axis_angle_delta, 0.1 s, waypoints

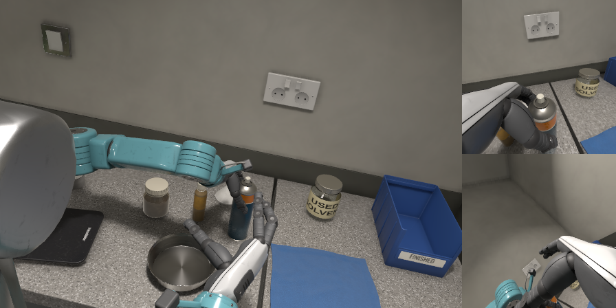R 452 45 279, 26 96 13, 90 -29 33, 96, tips 15 -12 123, 21 106 124, 4 106 125. L 645 219 119, 46 -30 -84, -55 -84 0, 65, tips 15 -7 124, 21 -87 126, 4 -87 125. Camera 157 -303 662, 55 66 -52, 81 -57 13

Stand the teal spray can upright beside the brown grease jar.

right position: 0.0 0.0 0.0
left position: 0.0 0.0 -0.2; rotation: -0.07 -0.27 0.96 0.5; gripper: 5.6; thumb: 0.1 -0.9 0.0; index: 0.0 0.5 0.0; middle: 0.0 0.4 0.0
